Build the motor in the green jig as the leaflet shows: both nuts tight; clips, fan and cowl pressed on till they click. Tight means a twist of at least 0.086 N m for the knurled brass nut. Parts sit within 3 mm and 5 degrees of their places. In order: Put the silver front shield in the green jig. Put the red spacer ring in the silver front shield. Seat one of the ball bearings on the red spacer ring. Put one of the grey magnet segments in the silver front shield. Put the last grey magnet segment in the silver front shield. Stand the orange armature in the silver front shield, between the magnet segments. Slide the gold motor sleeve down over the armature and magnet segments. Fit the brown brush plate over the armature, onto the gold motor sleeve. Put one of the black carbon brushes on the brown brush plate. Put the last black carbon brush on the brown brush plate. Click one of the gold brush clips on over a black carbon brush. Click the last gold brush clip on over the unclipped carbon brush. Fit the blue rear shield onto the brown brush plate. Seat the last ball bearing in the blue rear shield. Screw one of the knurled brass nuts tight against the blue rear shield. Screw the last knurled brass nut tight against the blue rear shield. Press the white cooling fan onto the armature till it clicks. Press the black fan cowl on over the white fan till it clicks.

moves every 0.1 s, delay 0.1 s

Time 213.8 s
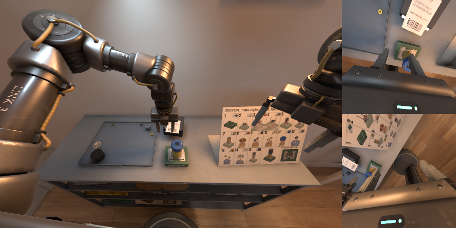C543 R576566299500600500570500428110e627491262 L492610341500600500600500500047e437516328

L461518538
L462519538500498500500
L462520537
L463521537501498500500
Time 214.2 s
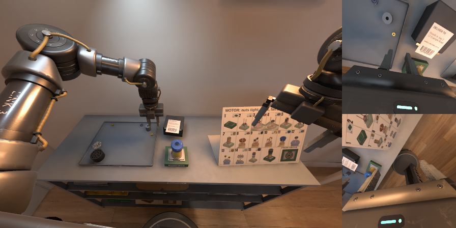C543 R576566299500600500570500428110e627491262 L476617357500600499600500503034e426523330

L463523536
L464524536501498501500
L467525532e494524505
L471527529501499500500e495526505
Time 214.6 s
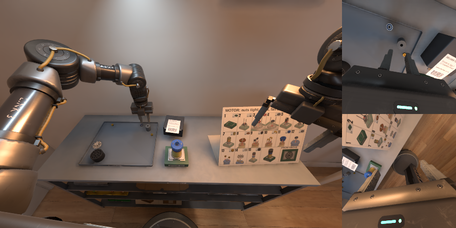C543 R576566299500600500570500428110e627491262 L461627372500600499600500505034e421531332

L479524521501499500500e498526505
L488519513e500524504
L495513506e500514502
L498508502e500507501
